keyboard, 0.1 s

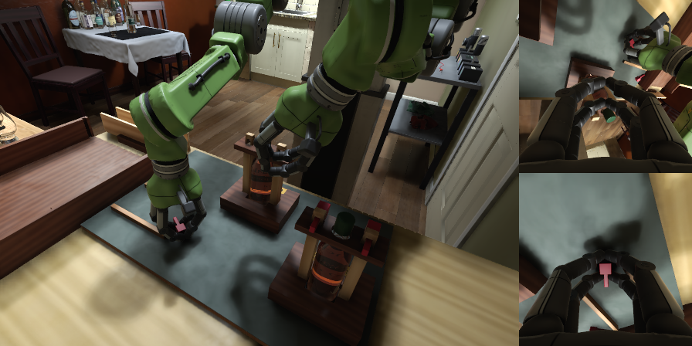R -136 432 387, 0 100 0, -85 0 -53, 0, tips 19 -7 146, 18 6 146, -18 10 146, -18 -10 146. L 38 256 389, -37 89 27, -91 -41 9, 0, tips 18 6 146, 18 -7 146, -18 -6 146, -18 7 146. Base. Camera 1281, 4 59 81, 100 -6 0

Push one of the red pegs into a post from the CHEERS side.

R> r3 L> f5 w1
